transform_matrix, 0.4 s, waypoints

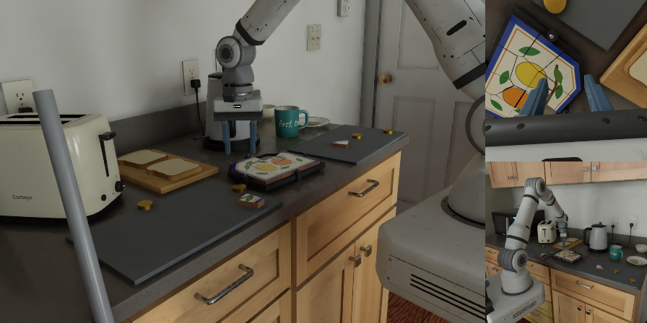R 565 152 74, 1 0 -100, 70 71 0, 49. Base. Camera -167 722 351, 75 -59 -32, -63 -78 -4
matrix: -0.711 0.703 0.006 0.565 0.703 0.711 -0.003 0.152 -0.007 0.002 -1.000 0.074; gripper: 0.049
base: 0.000 0.000 0.000

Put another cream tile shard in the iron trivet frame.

matrix: -0.416 0.909 0.003 0.437 0.909 0.416 -0.003 0.237 -0.004 0.002 -1.000 0.066; gripper: 0.057
